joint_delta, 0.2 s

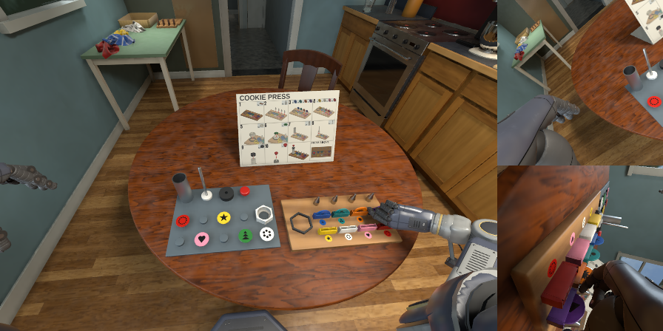R joints 84 33 -32 65 82 -99 -160, 425 -480 803, 85 3 -53, -3 100 0, 36, tips 15 11 124, 15 82 125, 6 43 73, -10 40 62, -21 38 57. L joints 96 77 -40 122 91 -104 19, 322 369 1082, 0 0 -100, -100 0 0, 96, tips 15 12 123, 21 -106 124, 4 -106 125, -13 -107 122, -28 -104 102. Torso joints 530. Base. Camera 111 -7 1391, 68 -5 -73, -8 -100 0

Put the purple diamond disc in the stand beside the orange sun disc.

R497501498559492484579501t500500500i500501500m500500500r500500501l500501501 L500500500500500500499500
